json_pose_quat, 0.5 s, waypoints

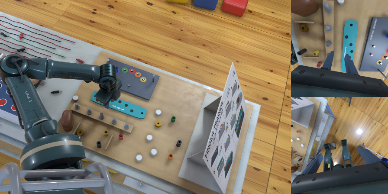R 335 -109 328, 0 0 -100, 0 -100 0, 110. L 272 488 105, 1 2 -100, 77 64 2, 34. Base. Camera 150 -115 1217, 21 45 -87, 95 -31 7
{"right": {"position": [0.335, -0.109, 0.328], "rotation": [0.000, -1.000, 0.001, 0.001], "gripper": 0.110}, "left": {"position": [0.272, 0.488, 0.105], "rotation": [0.000, 0.424, 0.905, 0.009], "gripper": 0.034}, "base": [0.000, 0.000, 0.000]}

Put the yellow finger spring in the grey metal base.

{"right": {"position": [0.336, -0.109, 0.327], "rotation": [0.001, -1.000, 0.001, 0.001]}, "left": {"position": [0.232, 0.392, 0.083], "rotation": [-0.006, 0.427, 0.904, 0.005]}}
